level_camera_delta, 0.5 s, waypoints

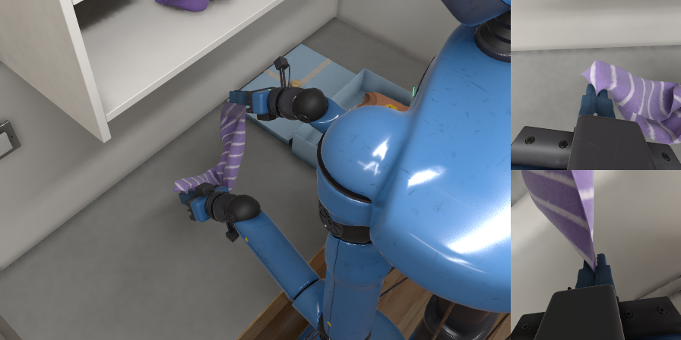R -33 958 970, -74 41 53, -67 -41 -62, 6. L -153 1112 775, -63 55 55, 73 19 65, 4. Base. Camera 1333, 1 79 61, 100 -1 0

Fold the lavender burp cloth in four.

R499496500504498498494 L501503499501501500540 B500500500
